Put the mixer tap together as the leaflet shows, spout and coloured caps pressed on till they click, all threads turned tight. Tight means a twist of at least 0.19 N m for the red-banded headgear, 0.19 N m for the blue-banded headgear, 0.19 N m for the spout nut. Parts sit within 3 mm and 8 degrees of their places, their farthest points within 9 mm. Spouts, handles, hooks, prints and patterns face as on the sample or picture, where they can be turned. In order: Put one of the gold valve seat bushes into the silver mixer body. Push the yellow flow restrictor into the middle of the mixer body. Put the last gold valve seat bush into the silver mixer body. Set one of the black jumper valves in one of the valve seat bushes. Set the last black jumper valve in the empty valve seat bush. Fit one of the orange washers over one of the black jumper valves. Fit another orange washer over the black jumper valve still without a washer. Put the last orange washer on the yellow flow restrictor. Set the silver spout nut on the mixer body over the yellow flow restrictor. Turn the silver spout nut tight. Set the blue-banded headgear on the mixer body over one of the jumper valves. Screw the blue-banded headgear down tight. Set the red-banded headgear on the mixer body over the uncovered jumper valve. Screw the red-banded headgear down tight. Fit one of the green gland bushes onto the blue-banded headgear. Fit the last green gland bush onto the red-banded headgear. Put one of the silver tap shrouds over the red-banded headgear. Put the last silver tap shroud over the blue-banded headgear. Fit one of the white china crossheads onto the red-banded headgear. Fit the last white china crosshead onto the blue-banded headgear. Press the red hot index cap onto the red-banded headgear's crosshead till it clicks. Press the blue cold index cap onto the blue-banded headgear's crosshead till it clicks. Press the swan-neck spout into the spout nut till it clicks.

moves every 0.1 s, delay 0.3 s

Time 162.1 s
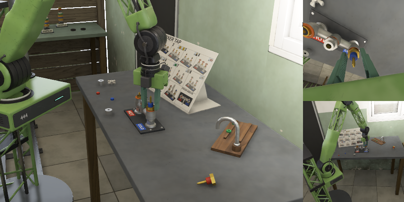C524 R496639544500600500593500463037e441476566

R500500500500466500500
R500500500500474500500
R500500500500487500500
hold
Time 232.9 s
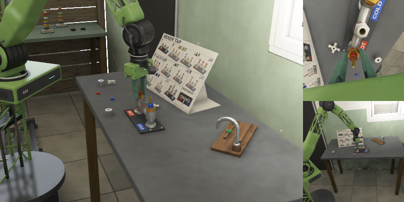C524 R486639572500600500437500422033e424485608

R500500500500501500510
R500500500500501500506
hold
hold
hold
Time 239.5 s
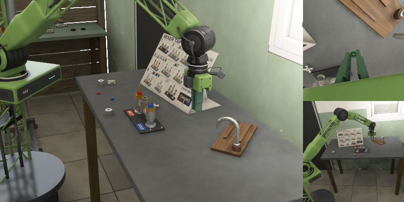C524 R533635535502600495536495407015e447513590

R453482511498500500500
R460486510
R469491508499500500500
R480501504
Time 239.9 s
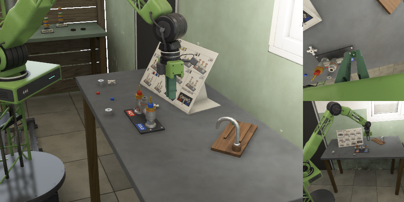C524 R511627541503600493536492407015e431495596

R489507502
R497509500
R499506500
R500503500
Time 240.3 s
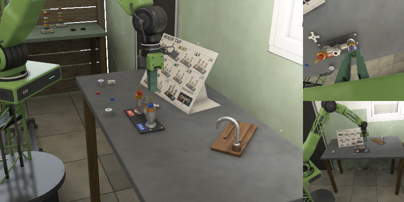C524 R497623544504599491536490407015e421486600

hold
hold
hold
hold
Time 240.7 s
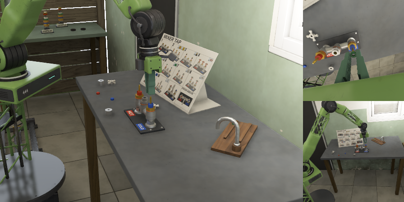C524 R496626544504600491536490407015e422487599

R500504500
R500507501
R500508500
R500505500
R500503499
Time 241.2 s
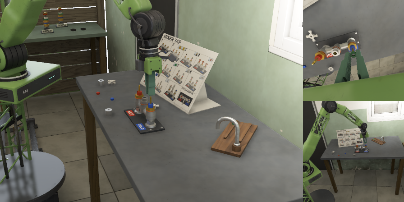C524 R496627544504600491536490407015e422487599

R500503500
R500503499
R500503499
R500504500503500502500
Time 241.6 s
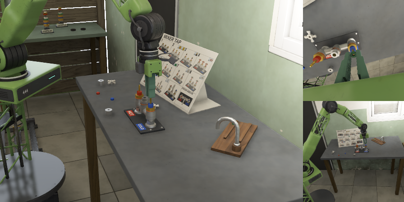C524 R497628544504599491536490407015e423488598

R499505501506500503500
R500507501507500502500
R500507501505500502500
R500505501503500501500
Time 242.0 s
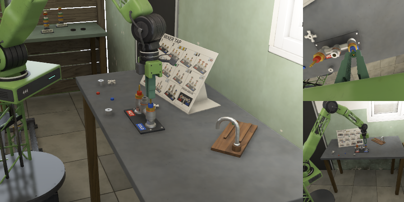C524 R497629544502600493536493407015e424489597

hold
hold
hold
R500505500
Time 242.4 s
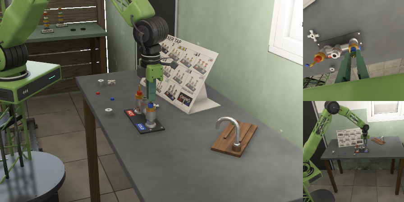C524 R497631544500600500536500407015e425491595

R500508500
R500511500
R500510500
R500508500
R500506500
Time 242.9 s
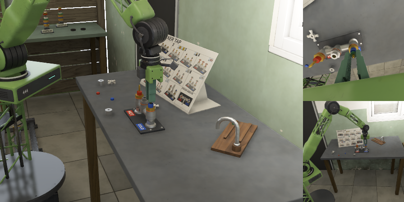C524 R497632544500600500536500407015e426492594

hold
hold
R500503500
R500500500500500501510
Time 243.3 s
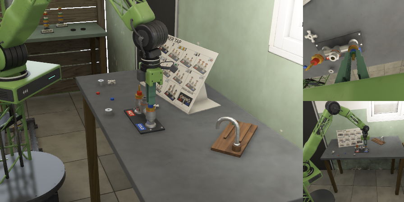C524 R496634544501600500536500407015e426493593

R500500500500500501508
hold
hold
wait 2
R500495501
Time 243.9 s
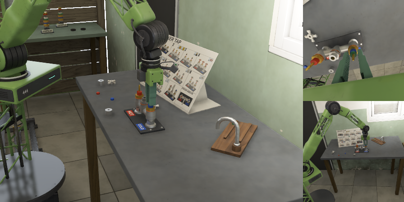C524 R496634544500600500536500407023e427493593

R500488501
R500480500
R501476500
R508481500
R516490500
R528503499
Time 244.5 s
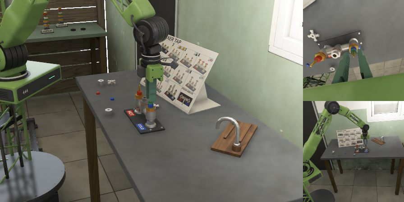C524 R497630544500600500536500407023e425491595

R537509498
R545515498
R548516499
R550516499
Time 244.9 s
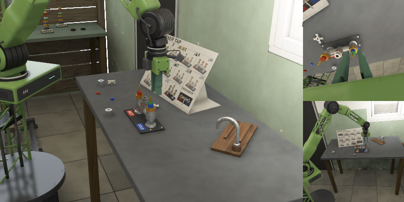C524 R503625544500600500536500407023e427492596

R550516499
R551516499
R550516498
R550516498
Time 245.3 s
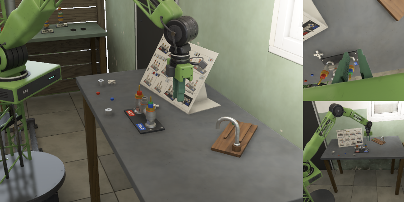C524 R523631544499600500536500407023e441505594

R550516499
R548515499
R544514499
R537512499
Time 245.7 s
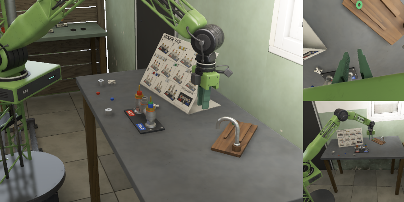C524 R545638543499600500536500407023e455521592

R530510499
R521506499
R514505500
R508502500
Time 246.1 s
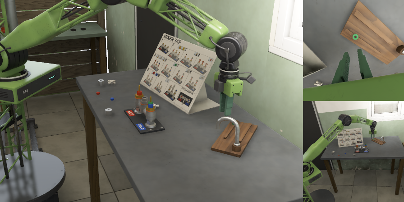C524 R563644543499600500536500407023e467539592

R505502500
R502500500
hold
hold
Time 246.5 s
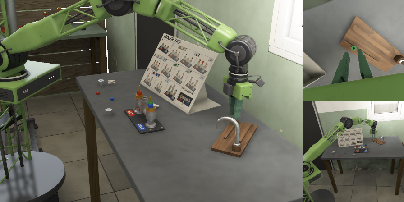C524 R570646543499600500536500407023e472547591

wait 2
R501506500
R501512500
R501516500
R500514500
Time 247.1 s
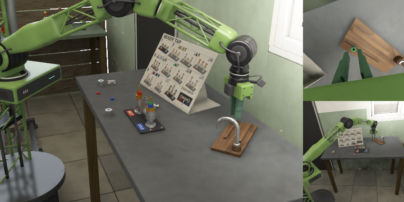C524 R571646543500600500536500407023e472548591

R500511500
R500507500
hold
hold
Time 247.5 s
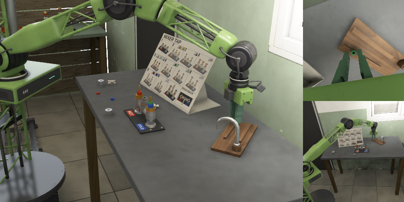C524 R571651543500600500536500407023e473550591

R500500500500500500484
hold
hold
hold
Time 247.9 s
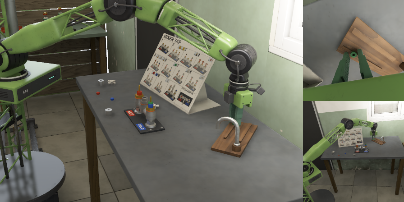C524 R571653543500600500536500407023e473551591

hold
hold
hold
hold
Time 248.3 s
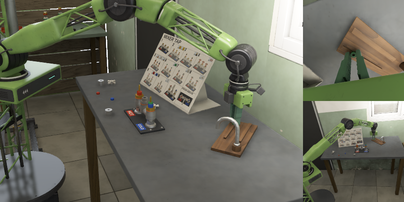C524 R571653543500600500536500407015e473551591

R499494500
R498488500
R491482503
R481482507
R468480511499500499500
R457483515498500499500
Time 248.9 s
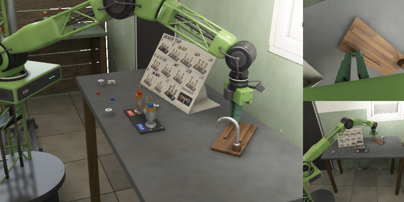C524 R570650543500600500536500407015e473550591

R452484517
R450484517499500500500
R450484517499500500500
R450483518499500500500
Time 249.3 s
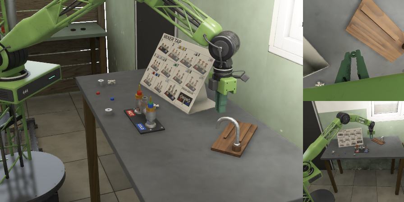C524 R556642548501600498536497407015e464531595

R450484518499500500500
R450484517498500500500
R450483517
R450484517499500501500
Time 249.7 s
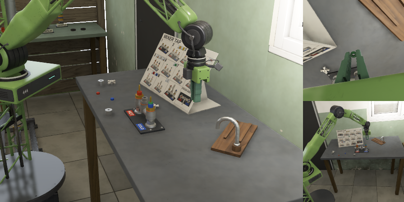C524 R534636555503600496536495407015e449510601

R450484517499500501500
R451484517499500500500
R453485517499500500500
R455486516499500500500
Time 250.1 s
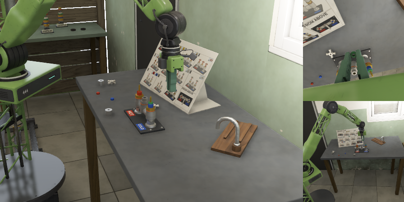C524 R513629563503600493536493407015e434493607

R462490514499500500500
R471495510499500500500
R482504506
R490509503
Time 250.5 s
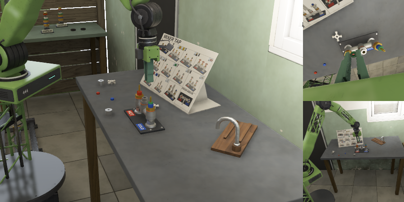C524 R493623570504600491536491407015e420480613

R497509501
R499506500
hold
hold
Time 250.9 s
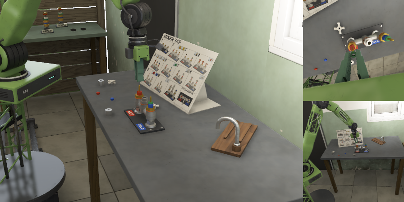C524 R486624572504600491536490407015e414476615

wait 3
R500504501
R500508501
R501508500
R501505500
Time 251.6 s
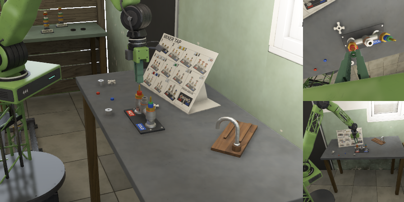C524 R486625572504600491536490407015e415477615

R500503500
R500503500
R500503499
R500503499
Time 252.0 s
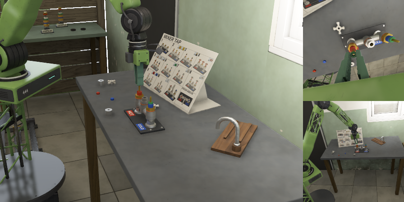C524 R486628572504600491536490407015e417478614

R500504500503500501500
R500505501506500502500
R500506501507500503500
R500506501505500502500
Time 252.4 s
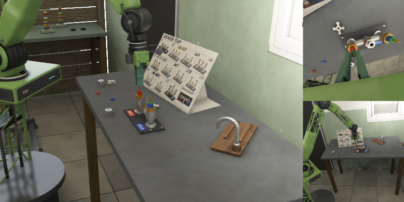C524 R486629572504600491536490407015e417478614

R500505500503500501500
hold
hold
hold
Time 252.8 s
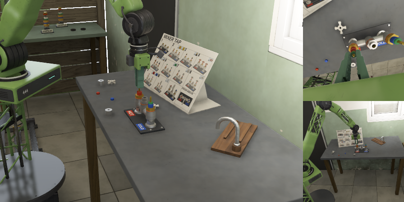C524 R486630572501600498536498407015e419480611

R500504500
R500507500
R500510500
R500509500
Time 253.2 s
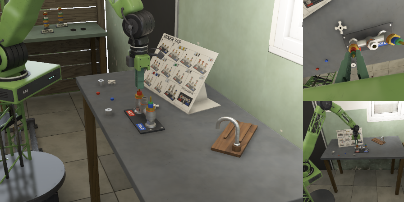C524 R486631572500600500536500407015e419481610

R500507500
R500505500
hold
hold
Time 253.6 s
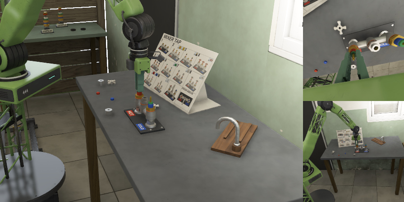C524 R486634572500600500536500407015e421482609

R500502500
R500501500500500500510
R500500500500500500508
hold
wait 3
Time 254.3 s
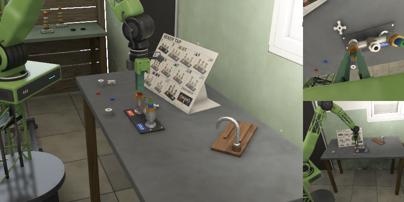C524 R486634572500600500536500407023e421482609

hold
R500495501
R500490501
R500484500
R500482499
R500483500
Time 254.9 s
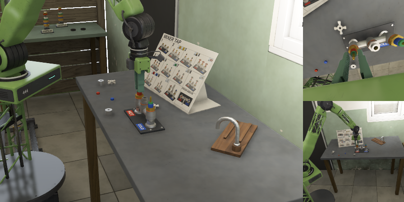C524 R486633573500600500536500407023e421482609

R500488500
R500494500
R500496500
hold
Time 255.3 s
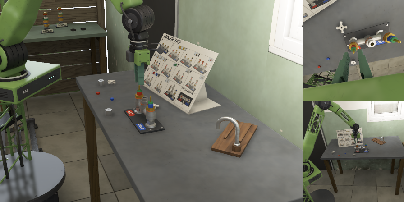C524 R486626572501600500536500407023e417479612

hold
hold
hold
hold
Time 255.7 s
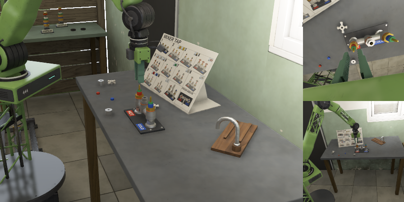C524 R486624572500600500536500407023e416478612

hold
R500500499
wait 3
B498503499
B490512495
R500500501 B479523490
B469534486
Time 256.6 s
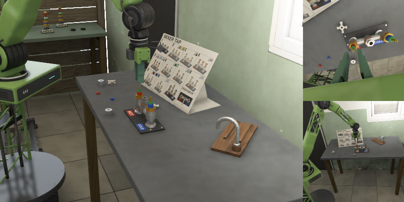C524 R486624572500600500536500407023e416478612

B465539484
B465538484
B469532486
B478522490
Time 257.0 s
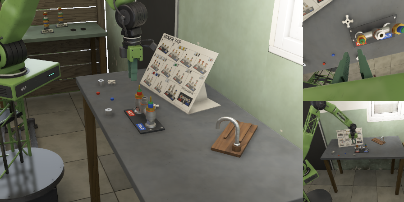C524 R478624580500600500533500406023e410478620

B490510495
hold
hold
hold
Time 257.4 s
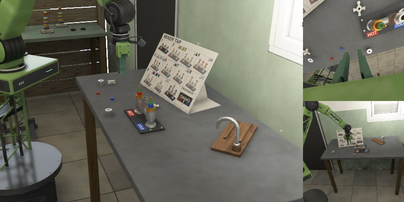C524 R468624591501600500529500404023e401478634

hold
hold
R497502505500500500514
R494504512
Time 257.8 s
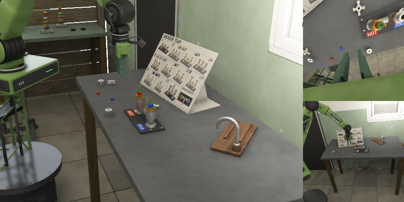C524 R468624590500600500529500404023e401478634

R489508523500499500500
R485511532
R480514540500499500500
R478516545500498500500
R477517547
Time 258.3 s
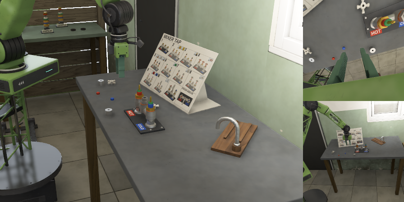C524 R465626595501600500530500405037e400477637

R476517547501498501500
R476516547
R477516547500499500500
R478516546500499500500
